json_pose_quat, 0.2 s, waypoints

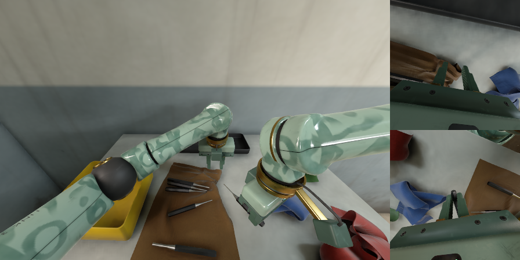R 375 -142 921, 0 0 -100, -50 87 0, 12. L 571 -76 876, 10 -6 -99, -10 -99 5, 34. Base. Head 0 32. Camera 226 0 1242, 85 0 -52, 0 -100 0
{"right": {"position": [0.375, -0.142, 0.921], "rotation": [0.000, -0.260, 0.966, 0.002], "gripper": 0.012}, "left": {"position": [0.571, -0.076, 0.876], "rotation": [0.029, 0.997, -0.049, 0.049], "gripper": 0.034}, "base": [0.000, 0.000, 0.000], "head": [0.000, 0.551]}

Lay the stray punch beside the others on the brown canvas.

{"right": {"position": [0.375, -0.142, 0.922], "gripper": 0.002}, "left": {"position": [0.566, -0.078, 0.865], "rotation": [0.029, 0.997, -0.049, 0.048]}, "head": [-0.002, 0.551]}
